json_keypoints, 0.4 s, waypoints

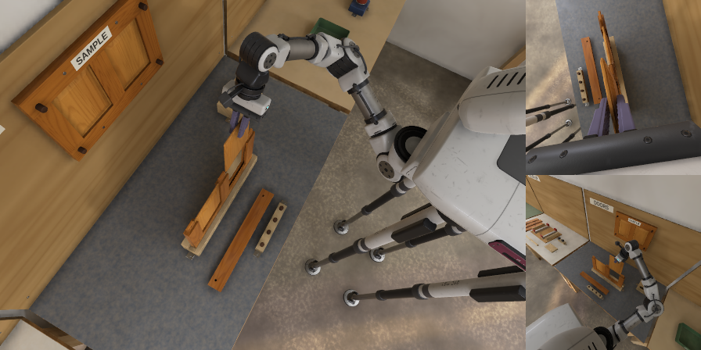R 646 299 405, -6 38 -92, 98 18 0, 13. Base. Camera 386 633 1143, 16 -35 -92, -78 -61 9
{"arm": {"points": [653.9, 254.3, 516.2, 629.7, 296.3, 405.1, 662.6, 302.2, 405.2]}, "base": [0.0, 0.0, 0.000]}

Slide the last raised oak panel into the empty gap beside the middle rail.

{"arm": {"points": [653.4, 253.9, 496.1, 635.6, 297.2, 385.1, 655.8, 300.7, 385.2]}, "base": [-0.1, 0.2, 0.000]}
